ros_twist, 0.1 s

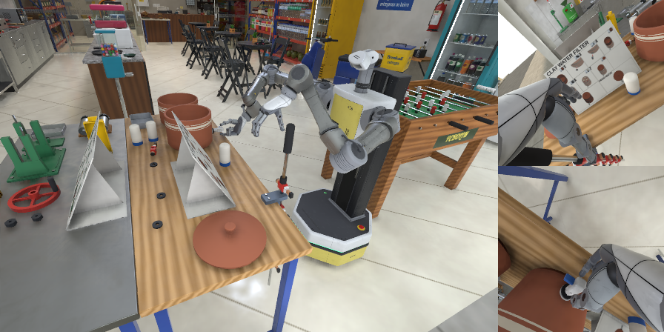R 705 -337 850, 100 2 1, 1 2 -100, 25, tips 14 22 134, 17 80 135, 7 47 80, -11 43 72. L 657 150 1055, 0 0 -100, -100 0 0, 104, tips 9 10 133, 25 -112 135, 6 -113 135, -11 -113 131. Base. Camera 1101 976 1481, -34 -77 -54, -92 38 4

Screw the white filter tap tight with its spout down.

right_twist: {linear: {x: 0.000, y: 0.000, z: 0.000}, angular: {x: 0.00, y: 0.00, z: 0.00}}
right_gripper: {position: 0.021}
right_thumb: {thumb_x: 0.007, thumb_y: 0.030, thumb_z: 0.000}
right_index: {index_x: 0.001, index_y: -0.030, index_z: 0.000}
right_middle: {middle_x: 0.000, middle_y: 0.000, middle_z: 0.000}
right_ring: {ring_x: 0.000, ring_y: 0.000, ring_z: 0.000}
left_twist: {linear: {x: 0.000, y: 0.000, z: 0.000}, angular: {x: 0.00, y: 0.00, z: 0.00}}
left_gripper: {position: 0.104}
left_thumb: {thumb_x: 0.000, thumb_y: 0.000, thumb_z: 0.000}
left_index: {index_x: 0.000, index_y: 0.000, index_z: 0.000}
left_middle: {middle_x: 0.000, middle_y: 0.000, middle_z: 0.000}
left_ring: {ring_x: 0.000, ring_y: 0.000, ring_z: 0.000}
cmd_vel: {linear: {x: 0.000, y: 0.000}, angular: {z: 0.00}}
